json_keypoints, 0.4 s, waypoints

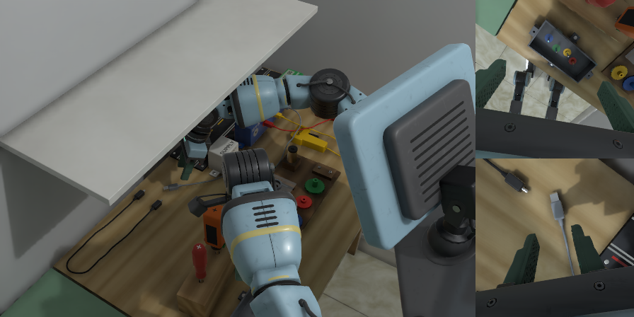R 705 -398 76, 30 11 -95, 35 -94 0, 40. L 499 -11 277, 0 0 -100, 0 -100 0, 110. Base. Camera 446 574 1083, 8 -71 -70, -99 -11 0
{"right": {"points": [669.1, -411.8, 190.1, 694.5, -370.1, 76.4, 715.7, -426.0, 76.4]}, "left": {"points": [498.8, -11.2, 396.8, 499.0, -76.1, 276.8, 498.8, 53.9, 276.9]}, "base": [0.0, 0.0, 0.000]}

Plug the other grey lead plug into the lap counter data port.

{"right": {"points": [691.2, -415.4, 173.5, 716.8, -372.3, 60.4, 740.7, -427.1, 60.8]}, "left": {"points": [498.7, -11.1, 396.9, 498.9, -76.2, 276.9, 498.7, 53.8, 276.9]}, "base": [0.1, -0.1, 0.000]}
